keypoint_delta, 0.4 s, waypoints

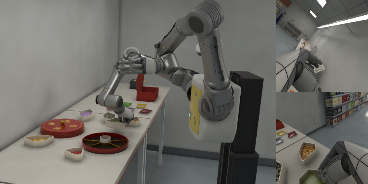R -68 601 1850, -30 75 59, 94 13 32, 0, tips 18 45 133, 18 56 135, 7 47 73, -11 44 64. L -61 192 1310, -99 13 -2, 0 14 99, 104, tips 9 10 133, 25 -112 135, 6 -113 135, -11 -113 131. Base. Camera 670, 1 22 97, 100 -4 0

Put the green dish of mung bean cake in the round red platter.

R517464478466500470462500480t506540475i509462474m500500495r500502496 L501500500 B500500500
